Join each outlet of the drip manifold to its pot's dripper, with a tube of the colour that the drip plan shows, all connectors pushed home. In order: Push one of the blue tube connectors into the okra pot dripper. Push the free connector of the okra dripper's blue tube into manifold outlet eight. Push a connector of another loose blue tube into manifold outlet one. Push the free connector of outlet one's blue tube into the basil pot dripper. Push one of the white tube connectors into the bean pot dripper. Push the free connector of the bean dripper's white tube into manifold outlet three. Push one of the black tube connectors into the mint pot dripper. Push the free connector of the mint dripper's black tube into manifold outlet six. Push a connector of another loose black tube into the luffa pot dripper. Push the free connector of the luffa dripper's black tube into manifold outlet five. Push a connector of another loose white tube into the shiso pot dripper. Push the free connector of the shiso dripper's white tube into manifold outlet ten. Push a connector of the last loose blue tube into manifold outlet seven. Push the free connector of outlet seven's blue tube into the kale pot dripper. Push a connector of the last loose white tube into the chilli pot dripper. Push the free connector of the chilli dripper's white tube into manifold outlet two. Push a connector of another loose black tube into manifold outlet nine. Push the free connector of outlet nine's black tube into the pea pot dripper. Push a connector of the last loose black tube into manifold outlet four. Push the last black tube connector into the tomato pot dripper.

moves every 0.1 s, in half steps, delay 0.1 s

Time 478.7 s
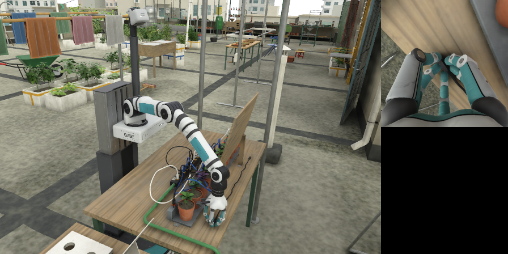C524 R534744514493599485541517590028t500476647i513496647m512516647r487518646l485495648e478631589

R495500497495500503500
R490496488484500507500l507502497
R488494481477500511500r501497499
R486494479475500513500
R491494484479500510500
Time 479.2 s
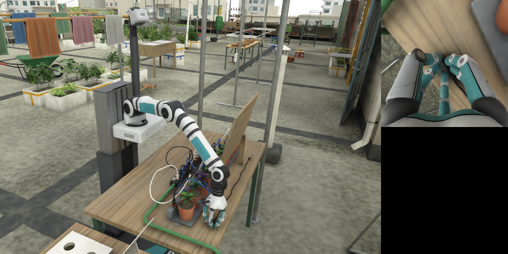C524 R532744511487596473540530587025t500478646i513496646m511515647r488517646l486496648e480630590

R495494493
hold
hold
Rt500501500r502499499
Rt500510495i483504490m489486490r510488492l519507488
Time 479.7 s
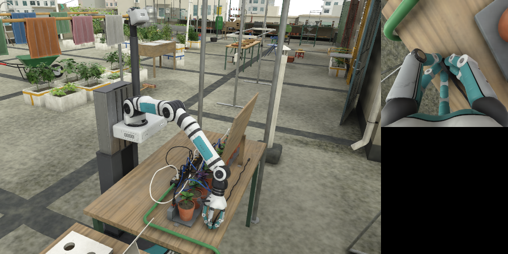C524 R532743509484593467539537585025t500478646i513497646m511515646r488516646l486496648e480630591

Rt500523486i468510473m479473475r520474477l534511471
Rt500533474i457514452m472463455r527464458l545515449
Rt500527477i457515448m472465453r527466456l546517444
Rt500523481i457515449r527468458l545518445
Rr527469459
